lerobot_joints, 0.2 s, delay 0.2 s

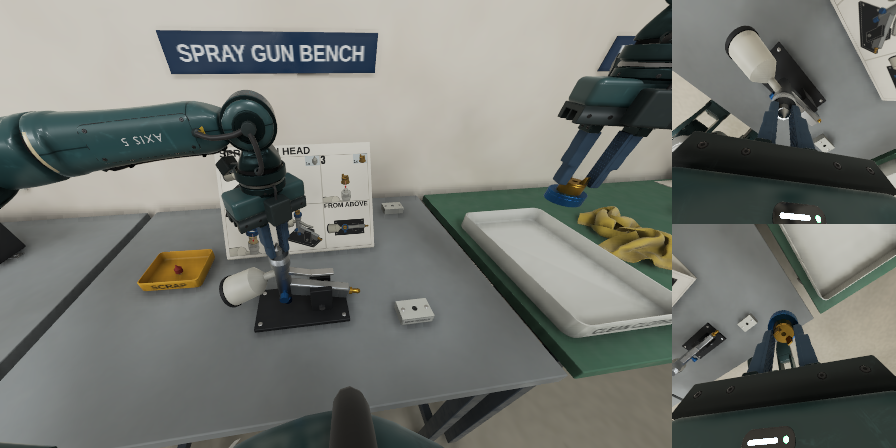R joints 131 55 -104 88 -67 111 -134, 440 -334 316, 0 1 -100, -22 -98 -1, 28. L joints 108 38 -92 110 -73 94 -64, 406 125 185, 0 0 -100, 70 -71 0, 16. Torso joints 362. Base. Camera 117 5 455, 80 4 -60, 5 -100 0
{"right_j1.pos": 130.7, "right_j2.pos": 55.5, "right_j3.pos": -103.6, "right_j4.pos": 87.6, "right_j5.pos": -67.4, "right_j6.pos": 110.8, "right_j7.pos": -133.7, "right_grip.pos": 25, "left_j1.pos": 108.3, "left_j2.pos": 37.9, "left_j3.pos": -92.1, "left_j4.pos": 109.5, "left_j5.pos": -73.4, "left_j6.pos": 93.7, "left_j7.pos": -63.5, "left_grip.pos": 15, "t1.pos": 362.4, "forward.pos": 0.0, "left.pos": 0.0, "turn_left.pos": 0.0}

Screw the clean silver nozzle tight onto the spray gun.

{"right_j1.pos": 130.7, "right_j2.pos": 55.7, "right_j3.pos": -103.6, "right_j4.pos": 87.8, "right_j5.pos": -67.5, "right_j6.pos": 110.7, "right_j7.pos": -133.6, "right_grip.pos": 0, "left_j1.pos": 104.6, "left_j2.pos": 37.8, "left_j3.pos": -87.9, "left_j4.pos": 109.7, "left_j5.pos": -75.3, "left_j6.pos": 96.3, "left_j7.pos": -111.4, "left_grip.pos": 0, "t1.pos": 363.6, "forward.pos": -0.2, "left.pos": -0.1, "turn_left.pos": 0.0}
